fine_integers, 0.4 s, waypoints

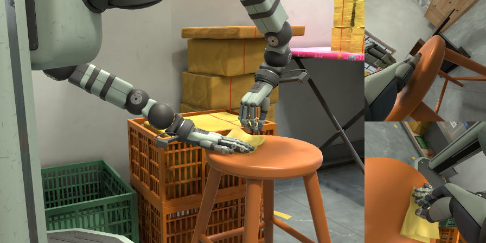R 429 -373 500, 4 -2 -100, -85 53 -4, 5, tips 12 30 105, 18 48 105, 3 48 105, -11 48 102. L 368 -292 407, 5 -38 -92, -11 92 -38, 25, tips 47 -87 62, 22 -121 81, 4 -130 84, -15 -122 81. Camera -587 -531 748, 92 33 -22, 33 -94 -2
42908,-37258,50027,-15194,27249,-574,470,1235,3041,10457,1760,4766,10523,340,4776,10484,-1095,4845,10225,36765,-29209,40685,-1847,30473,-6073,2533,4678,-8746,6227,2228,-12087,8075,387,-12991,8420,-1455,-12191,8102

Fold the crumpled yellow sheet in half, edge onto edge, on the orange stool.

42910,-37267,50015,-15194,27249,-567,489,1248,3019,10461,1757,4776,10490,343,4732,10540,-1097,4908,10228,36733,-29223,40192,-1851,30491,-6026,2453,4714,-8701,6228,2240,-12060,8078,388,-12847,8651,-1455,-12191,8202
